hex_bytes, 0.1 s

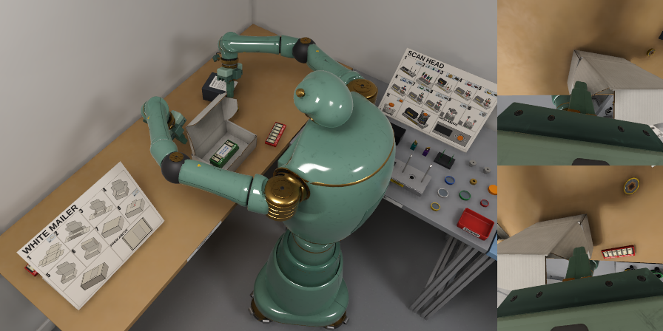R -72 1238 1270, 0 93 -37, 56 31 77, 0. L -242 1237 1025, 33 93 14, 52 -30 80, 0. Base. Camera 2301, 0 81 59, 100 0 0

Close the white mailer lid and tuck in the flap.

7BC7CC82E7FF8057EFFF07C38318297FA803811FFF800800800
